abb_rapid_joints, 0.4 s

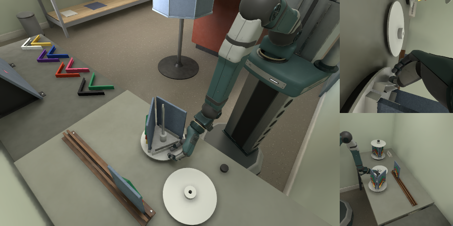R joints -10 58 114 -49 -60, 627 82 46, 59 -42 -69, 59 81 0, 12, tips 15 33 124, 20 60 125, 4 61 125. Torso joints 698. Base. Camera 837 381 706, -35 -56 -75, -86 51 3
MoveAbsJ [-10.4,58.5,113.7,-48.9,-59.9], vmax, fine, tool0;
g_MoveTo 11.7;
Set_thumb [14.9,33.4,124.2];
Set_index [20.3,59.7,125.0];
Set_middle [4.3,60.6,125.4];
Set_torso [697.9];
Set_base [0.0,0.0,0.0];

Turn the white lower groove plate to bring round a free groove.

MoveAbsJ [-10.2,57.0,122.8,-56.0,-59.9], vmax, fine, tool0;
g_MoveTo 12.5;
Set_thumb [14.9,33.2,124.2];
Set_index [21.4,61.5,125.4];
Set_middle [4.3,60.6,124.9];
Set_base [0.2,0.0,0.0];
